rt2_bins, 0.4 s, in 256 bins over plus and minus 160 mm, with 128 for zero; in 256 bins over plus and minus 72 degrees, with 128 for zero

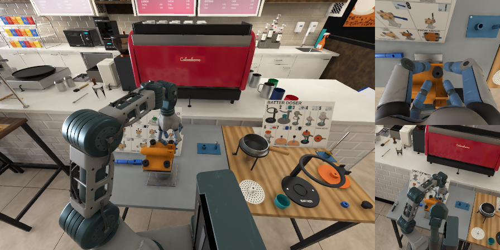R -57 -439 213, 0 0 -100, -57 82 0, 48, tips 0 -34 158, 33 0 157, 0 33 158, -33 0 157. Base. Head -98 39. Camera -71 78 723, -10 -77 -64, -99 13 0

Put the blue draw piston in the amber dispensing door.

0 159 78 149 107 142 128 153 128 128 128 128 128 128 128 128 128 128 128 128 128 128 128 128 128
